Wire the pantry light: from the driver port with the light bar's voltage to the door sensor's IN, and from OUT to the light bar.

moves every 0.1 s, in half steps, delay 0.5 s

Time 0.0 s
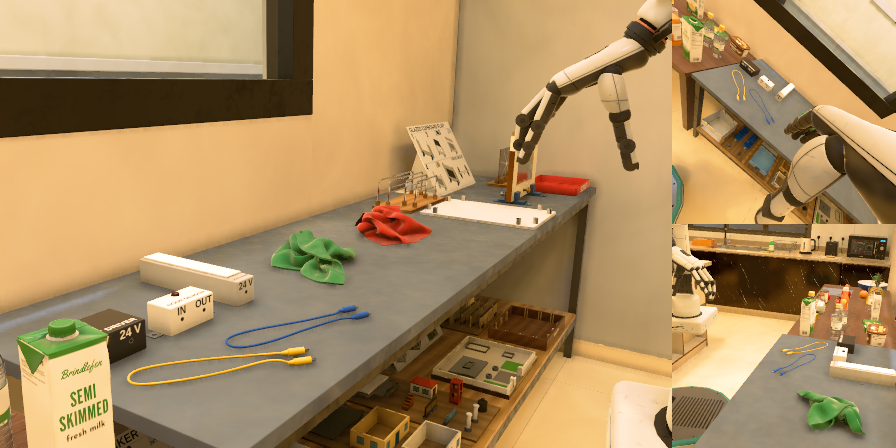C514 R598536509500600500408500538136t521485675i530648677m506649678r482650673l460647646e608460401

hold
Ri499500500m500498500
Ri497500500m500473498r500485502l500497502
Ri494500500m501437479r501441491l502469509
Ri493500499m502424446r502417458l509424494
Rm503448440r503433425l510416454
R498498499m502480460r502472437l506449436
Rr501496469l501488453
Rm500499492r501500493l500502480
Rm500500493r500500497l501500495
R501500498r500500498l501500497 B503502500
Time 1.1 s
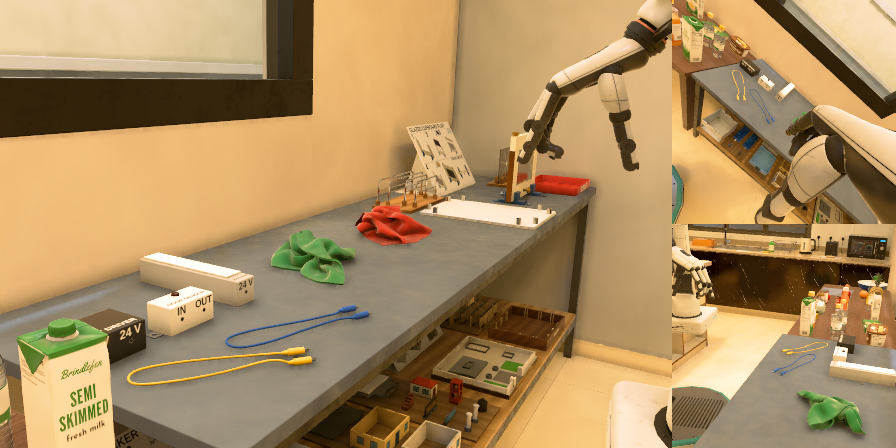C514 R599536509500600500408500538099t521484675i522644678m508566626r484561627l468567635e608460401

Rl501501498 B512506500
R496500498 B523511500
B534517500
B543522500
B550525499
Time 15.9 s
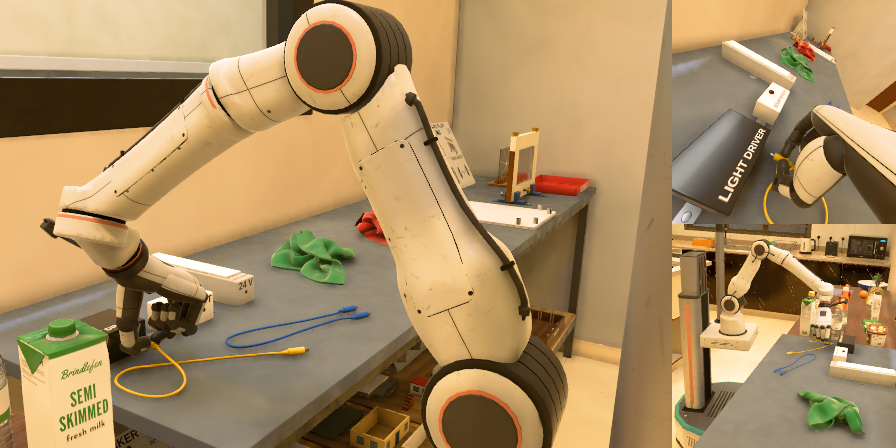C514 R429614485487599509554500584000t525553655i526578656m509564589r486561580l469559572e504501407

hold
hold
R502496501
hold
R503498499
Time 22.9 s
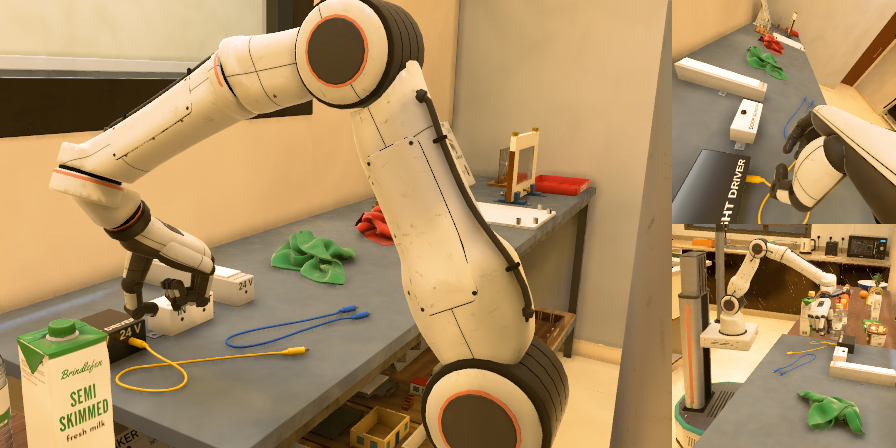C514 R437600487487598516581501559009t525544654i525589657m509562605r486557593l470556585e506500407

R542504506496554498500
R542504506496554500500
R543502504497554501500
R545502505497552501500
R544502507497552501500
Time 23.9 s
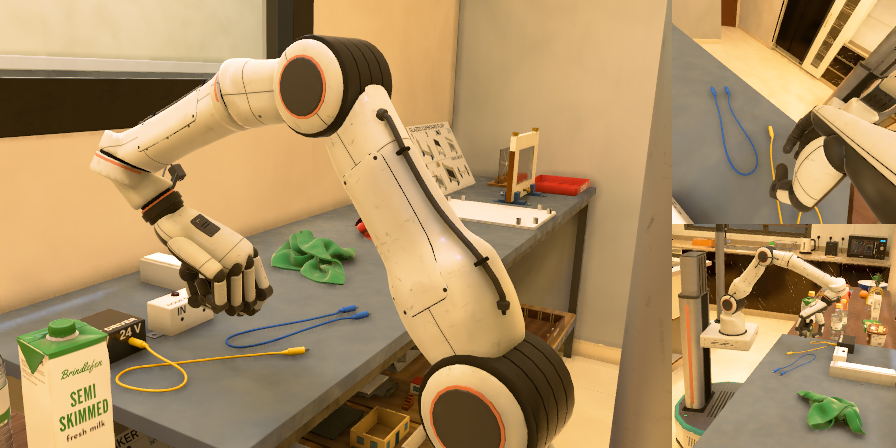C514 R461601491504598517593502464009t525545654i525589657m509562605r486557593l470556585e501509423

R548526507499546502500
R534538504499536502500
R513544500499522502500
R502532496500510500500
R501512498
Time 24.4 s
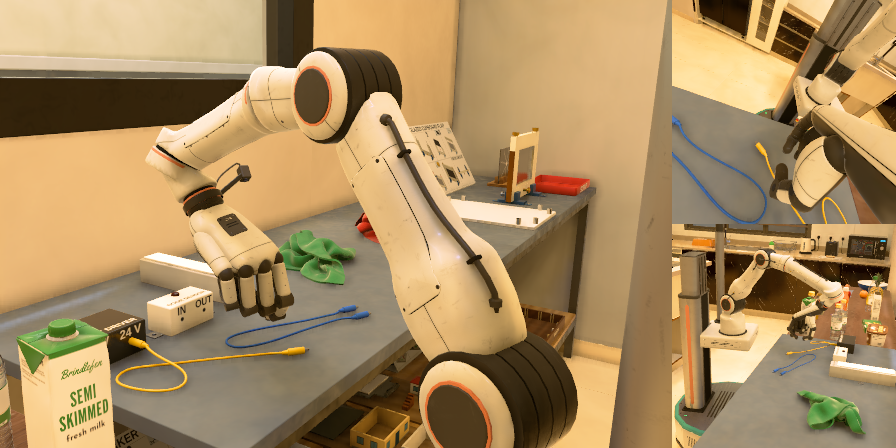C514 R474603492510599511565502424009t525545654i525589657m509562605r486557593l470556585e506510431

hold
hold
hold
hold
hold
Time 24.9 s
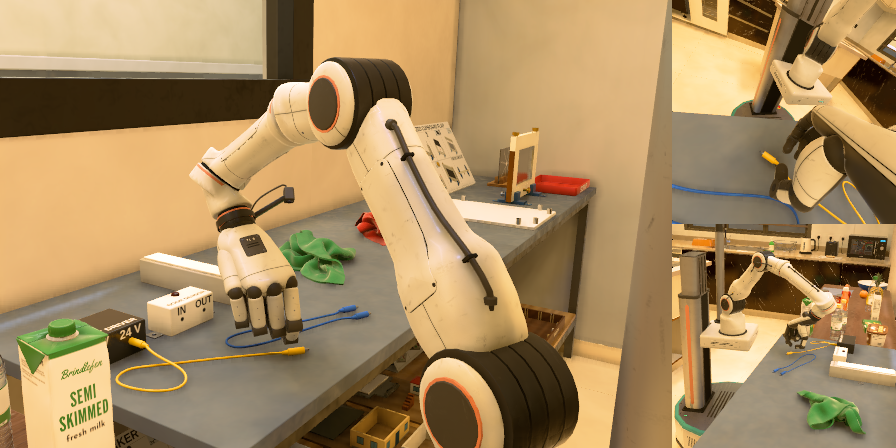C514 R479612493513599508544502410009t525545654i525589657m509562605r486557593l470556585e508513436

hold
R514508503
R526518506
R524526506
R513528502
R504524500
R503516499
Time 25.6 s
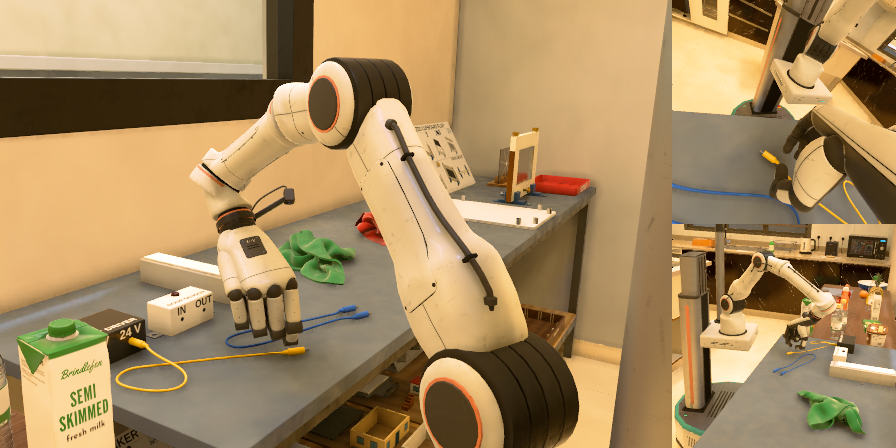C514 R480612493512599509545502411009t525545654i525589657m509562605r486557593l470556585e508513436

R501506498
hold
Rt500503500i500497500
Rt499505500i500495500
hold
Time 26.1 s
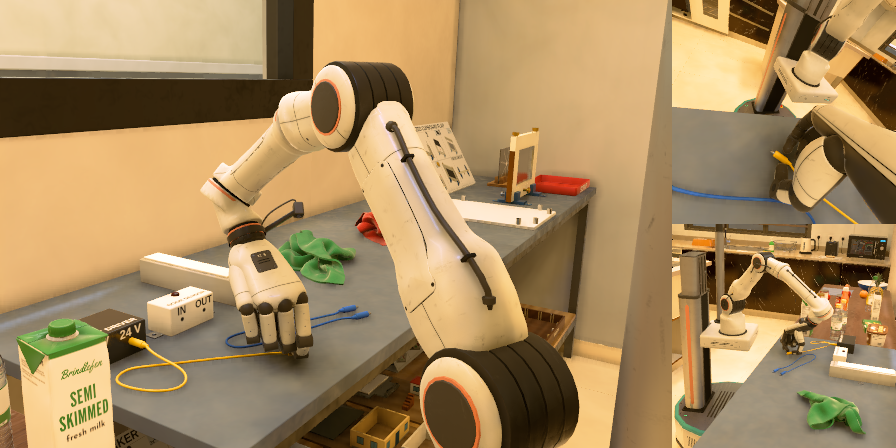C514 R484619495512599508545502411009t525545654i525589657m509562605r486557593l470556585e508514438

Rt500503500i501495500
Rt500502500i500495500
Rt500502500i500495500
Rt500503500i500495500
Rt500504500i500495500
Rt500501499i500498499l500500499
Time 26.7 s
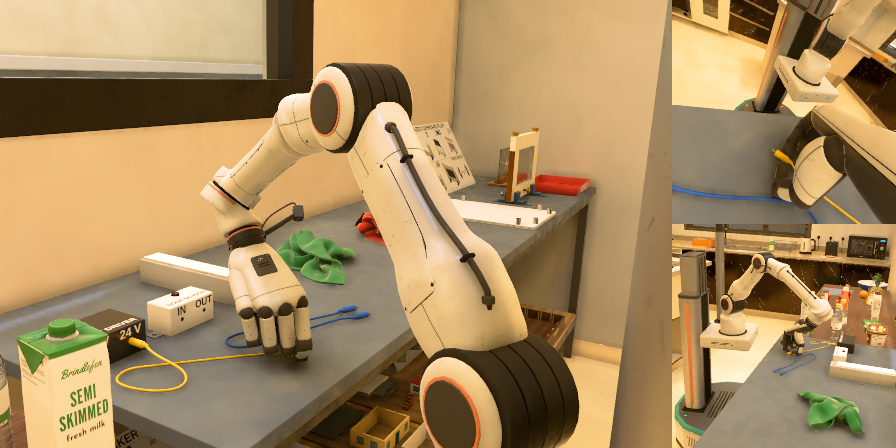C514 R484620495512599508545502411002t524549654i526584657m509562605r486557593l470556585e508514438

Rt501504497i501496497m500500497r500501497l500500497
Rt502507496i502493495m500500495r500500496l501500496
Rr500500496l501501496
Rt501508497i501492496m500500495r500500496l501501496
R501488498m500500496r500500496l501501496
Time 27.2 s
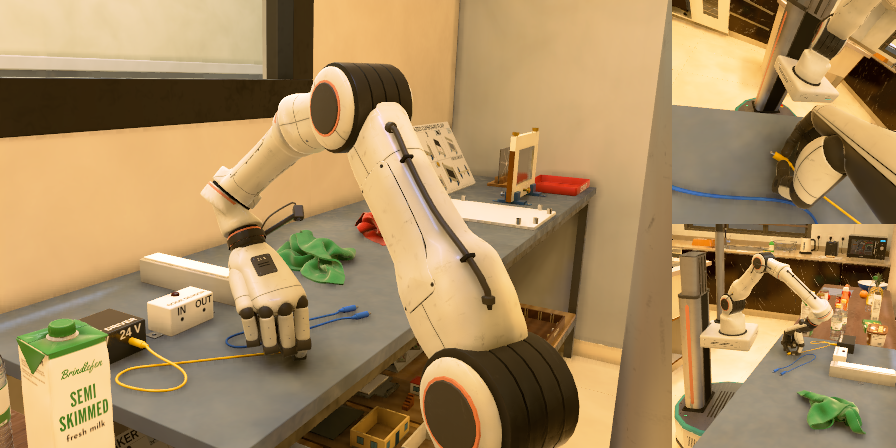C514 R484620495512599508545502411000t524551655i526580657m509561605r486557593l470556585e508514438

R501476498m500500496r500501496
R503464499m500500496r500501496l500501497
R503462499m500500496r500501496l500501497
R501476498t502508497m500500496r499501496l500501497
Rm500501496l500501497
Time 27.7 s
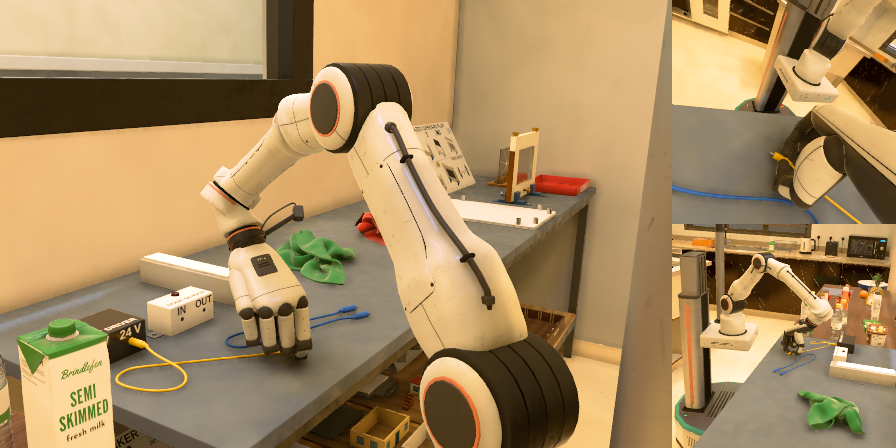C514 R484620495512599508545502411000t524552654i526578656m509562598r486557588l470557579e508514438

Rr499502498
Rm500502498l500501499
R501496498
R496488500500492500500r500502499
R490480502500482500500
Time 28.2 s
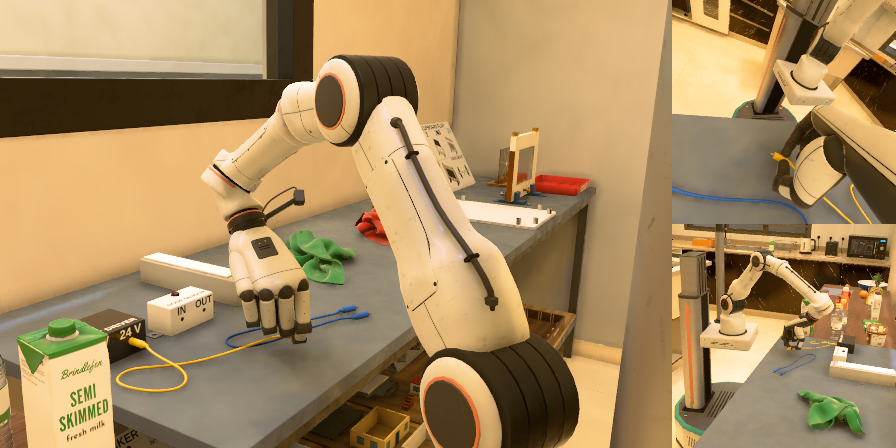C514 R484613495512599509545502411000t524553654i526578656m509562592r486558581l470558574e509512436

R480476503500470500500
R472478506500460500500
R467484508501452498500
R466490510501448498500
R466496510501446498500
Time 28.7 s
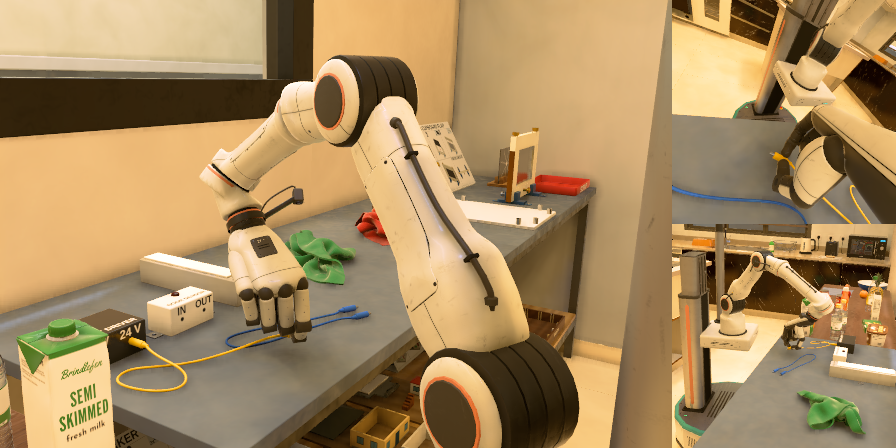C514 R483611495512599509548502413000t524553654i526578656m509564589r486561580l469560572e509512435

R469498509501448498500
R471500508501448498500
R472500506500448500500
R472500506500448500500
R471500508502448501500
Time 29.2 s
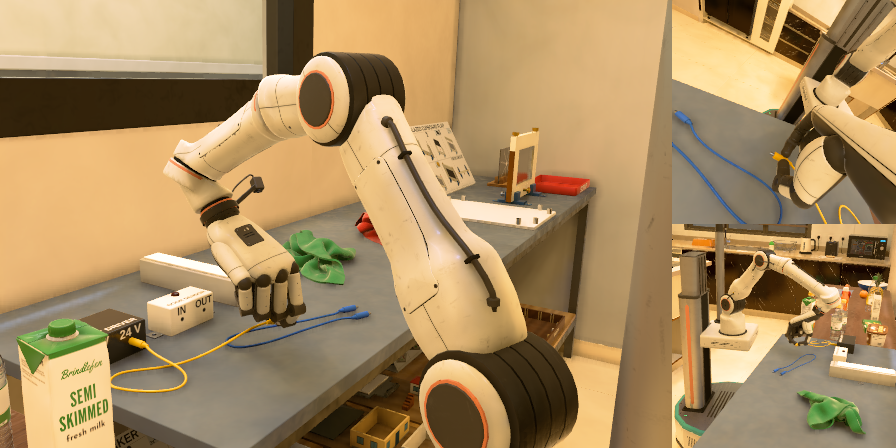C514 R475607498507599512580502440000t524553654i526578656m509564589r486561579l469560572e504511430

R473500509502448501500
R474500507500448500500
R474500507501448498500
R473502509502448501500
R472504511502448501500
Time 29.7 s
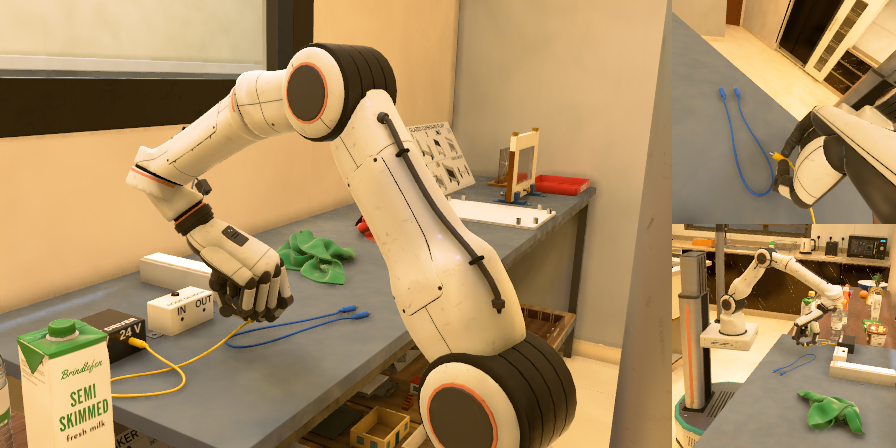C514 R466608500501599514599501486000t524553654i526578656m509564589r486561579l469560572e502508424

R473504513502448501500
R470506514502448501500
R470508514502448501500
R469512516502450501500
R470514519501454503500
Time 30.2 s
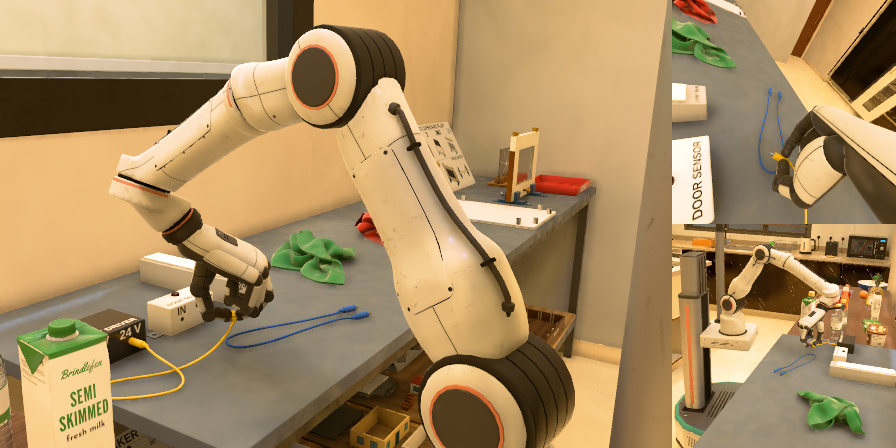C514 R457609503495599512592500540000t525553654i526578656m509564589r486561579l469560572e505504417

R472516519501464503500
R476514517503476504500
R485508512
R494502508502498501500
R498498504
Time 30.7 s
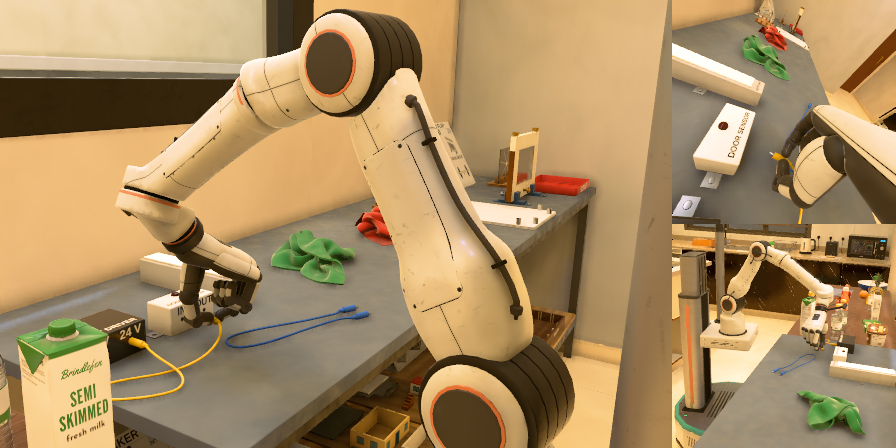C514 R448612506491599508566500575000t525553654i526578656m509564589r486561579l469560572e508502415

hold
R503498499501500503500
hold
hold
R496496500503496504500
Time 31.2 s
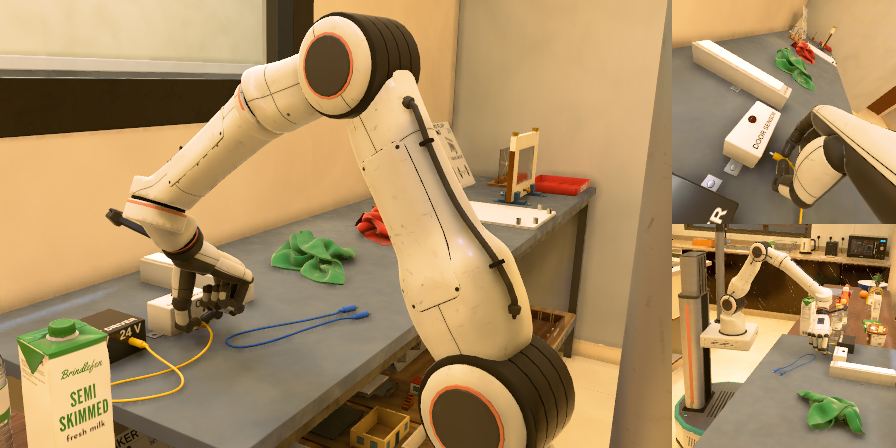C514 R443615510489599507554500584000t525553654i526578656m509564589r486561579l469560572e507503416

R490496502504490505500
R492496503503492504500
R496498503
R496498503
R496498503
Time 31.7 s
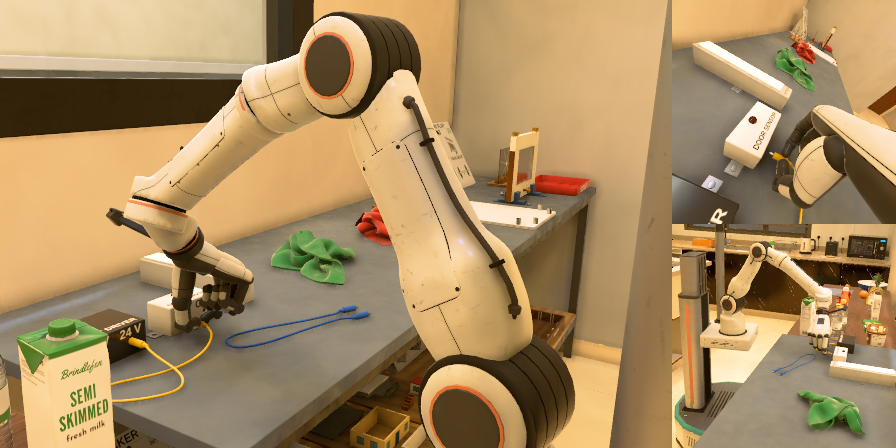C514 R443615510488599508553500584000t525553654i526578656m509564589r486561579l469560572e507502416

R497498501
R497498501
hold
hold
hold
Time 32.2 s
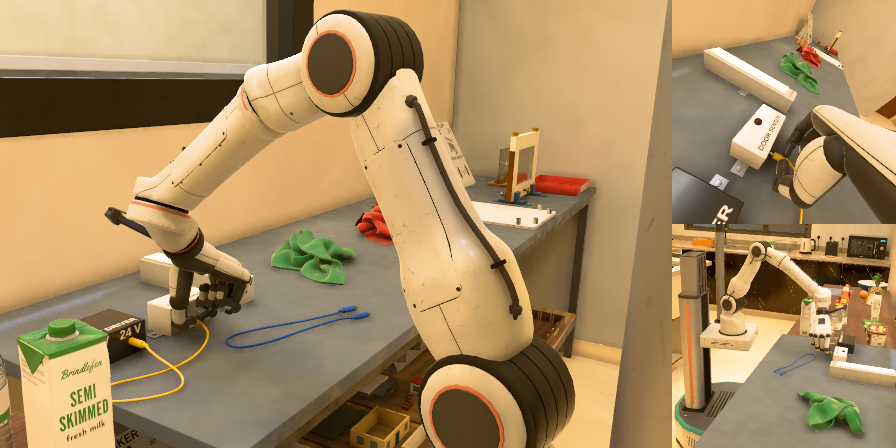C514 R441615511485599508550500587000t525553654i526578656m509564589r486561579l469560572e507502416

Rt502513494i503487494m500500501r500500501
R500498500t502518490i503482490
R497498501500502500500t502519490r499500500
Rt502519490i501481489m500500499
R491496500i499480488r500500499
R491498500500502500500
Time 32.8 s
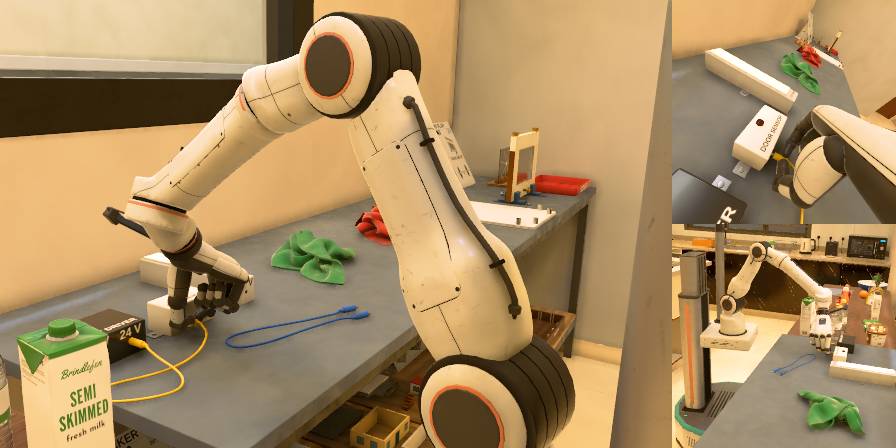C514 R440615511485599508550500587000t525553654i527578656m509564589r486561580l469560572e507503416

R490500502
R489500503500502500500
R487500504500504500500
R484500505
R485500503
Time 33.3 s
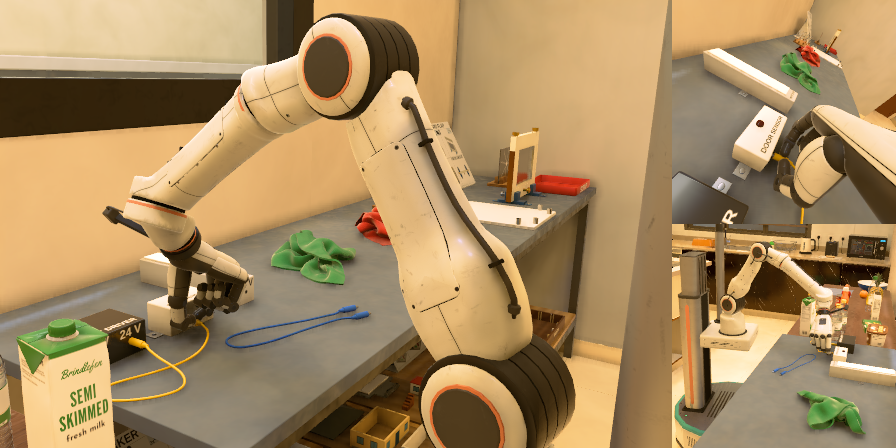C514 R440615512486599509551500586000t522554654i527578657m509564589r486561580l469559572e506503417

R490502502500500500500
R493500501t507518490i504481488
hold
hold
R500500500500494500500t507516492i504483490
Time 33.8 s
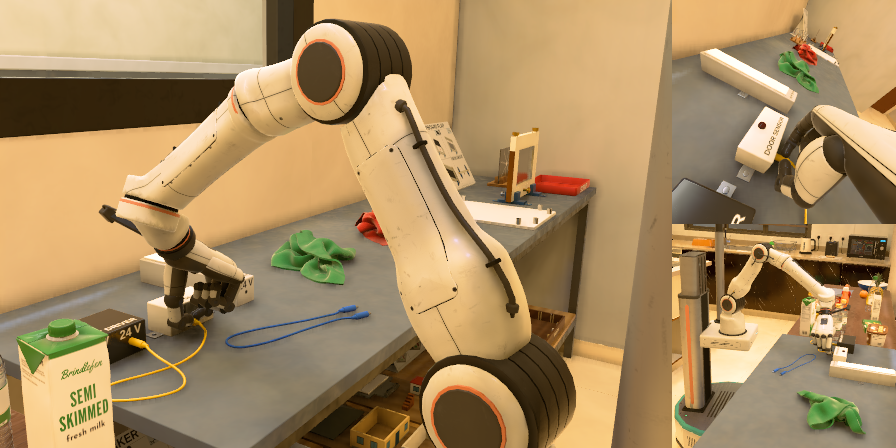C514 R438615512486599509554500584000t522554654i526578657m509564589r486561580l469559572e504504418

R505500498500490500500t506513493i503485492
R506500496t506512494i503487493
R504500497t505511494i503488493
Rt504511495i502489494
Rt503510495
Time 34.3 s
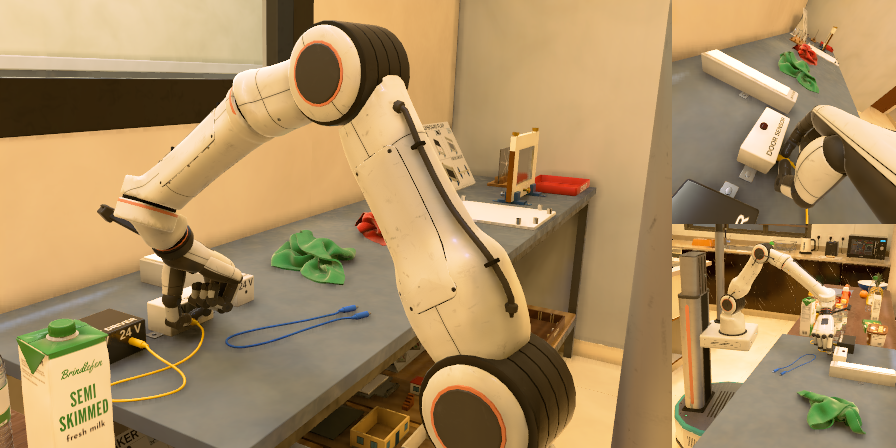C514 R438615512485598509553500585000t522554654i526578657m509564589r486561580l469559572e505504418

Ri501490495
R504500497i501491495
Rt503509495
R505498498
hold
